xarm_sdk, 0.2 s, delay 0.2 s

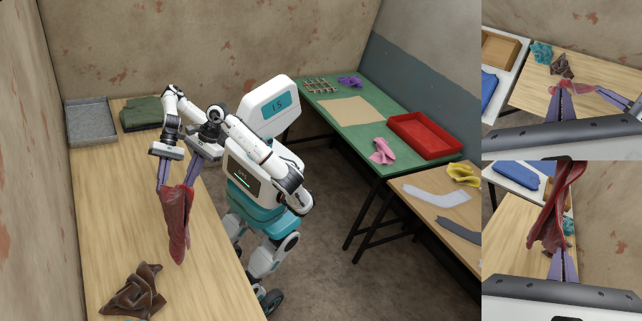R 467 -108 1130, 55 56 -62, 84 -36 41, 4. L 443 41 1271, 41 3 -91, 15 -99 4, 4. Base. Camera 939 748 2134, -54 -53 -66, -76 64 11
right.set_servo_cartesian([467.1, -107.5, 1129.6, 146.8, -41.7, 90.1])
right.set_gripper_position(27)
left.set_servo_cartesian([443.0, 41.0, 1271.0, 177.6, -24.2, 9.4])
left.set_gripper_position(24)
base.move(0.0, 0.0, 0.0)

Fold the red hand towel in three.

right.set_servo_cartesian([470.0, -111.3, 1150.1, 146.1, -34.1, 91.4])
right.set_gripper_position(41)
left.set_servo_cartesian([444.6, 53.1, 1269.8, 185.9, -24.7, -9.1])
left.set_gripper_position(0)
base.move(-0.1, 0.0, 0.0)
